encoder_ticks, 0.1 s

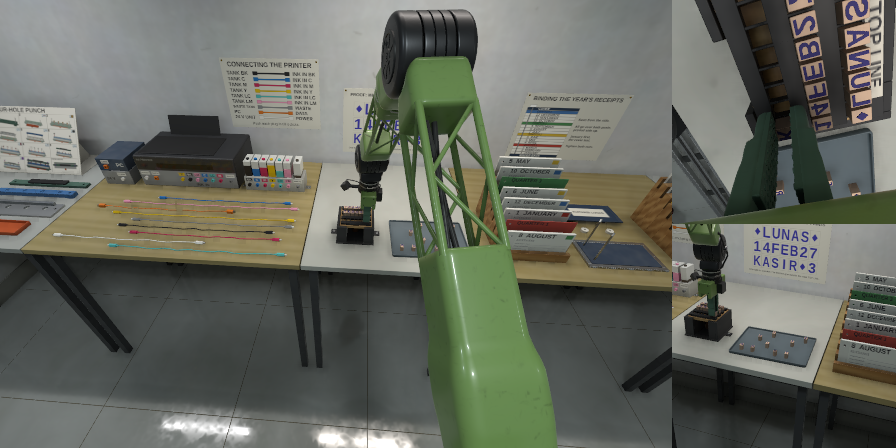R joints -11 48 96 0 36 -79, 894 157 85, 0 0 -100, 100 -1 0, 13. Torso joints 643. Base. Camera 25 201 794, 76 5 -64, 7 -100 0
1927,2592,3143,2053,2459,1147,13,643,0,0,2048

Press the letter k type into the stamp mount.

1928,2593,3144,2052,2457,1147,0,643,0,0,2048
